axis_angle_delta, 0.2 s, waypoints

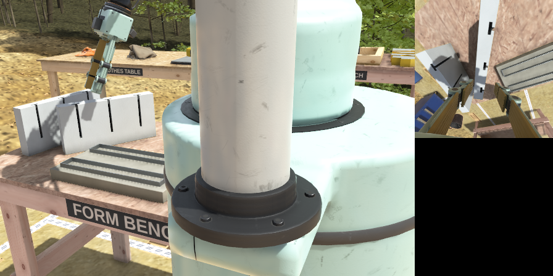R 810 -585 927, 23 35 -91, -83 55 0, 67. Base. Camera -95 411 1185, 42 -84 -33, -90 -43 -3

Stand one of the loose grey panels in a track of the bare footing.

position: -1.0 -3.6 -0.3; rotation: 0.54 -0.76 -0.35 0.2; gripper: 6.7
base: 0.0 0.0 0.0
